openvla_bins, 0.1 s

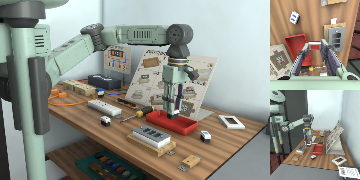R 135 59 812, -3 96 27, -79 14 -59, 35. Base. Camera 384, 4 -96 -27

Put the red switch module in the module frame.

110 131 121 129 121 126 63 128 128 128
